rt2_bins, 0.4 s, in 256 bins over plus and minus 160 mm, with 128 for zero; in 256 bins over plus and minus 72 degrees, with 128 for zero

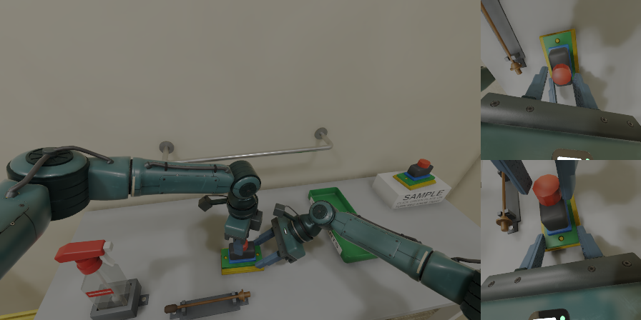R 465 -50 828, -8 75 -65, 99 10 0, 53. L 459 -5 890, -2 0 -100, 95 -31 -2, 43. Base. Head 0 37. Camera 116 0 1404, 80 0 -60, 0 -100 0

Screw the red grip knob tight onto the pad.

0 128 128 128 128 128 128 155 128 128 128 127 128 133 249 128 128 128 128 128
